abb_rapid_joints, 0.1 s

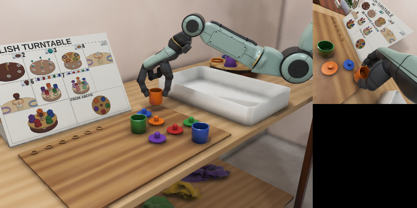R joints -32 21 94 2 -79 -3, 601 353 878, 0 0 -100, 82 57 0, 43, tips 20 24 149, 31 86 150, 8 86 150, -14 50 69. Torso joints 645. Base. Camera -123 1044 1245, 67 -64 -38, -69 -72 -1
MoveAbsJ [-31.7,21.4,94.3,2.0,-78.8,-2.9], vmax, fine, tool0;
g_MoveTo 43.3;
Set_thumb [19.6,23.8,148.7];
Set_index [30.6,86.3,150.2];
Set_middle [8.1,86.0,150.3];
Set_ring [-13.5,50.2,68.7];
Set_torso [645.1];
Set_base [0.0,0.0,0.0];

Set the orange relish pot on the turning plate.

MoveAbsJ [-31.5,21.3,94.7,1.9,-79.2,-2.8], vmax, fine, tool0;
g_MoveTo 28.5;
Set_thumb [20.4,37.1,146.7];
Set_index [29.8,79.4,149.1];
Set_middle [8.0,79.4,148.6];
Set_ring [-13.5,50.5,68.0];
